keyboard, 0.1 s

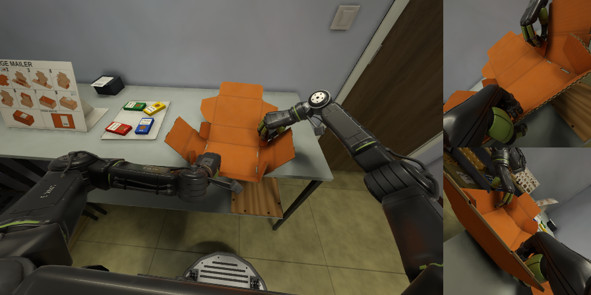R 179 465 462, -21 97 14, -98 -21 -3, 4, tips 15 35 124, 21 55 125, 4 54 125, -12 52 122, -28 54 109. L -23 502 319, 5 97 22, -19 23 -96, 17, tips 15 -25 124, 21 -58 125, 4 -57 126, -12 -60 121, -28 -59 110. Base. Head 6 49. Camera 1349, 0 75 66, 100 0 0

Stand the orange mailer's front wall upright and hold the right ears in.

R> x4 thumb 0 1 0 index 0 -1 0 L> x17 thumb 2 -12 -4 index -1 7 -3 middle 0 3 -2 ring 0 2 0
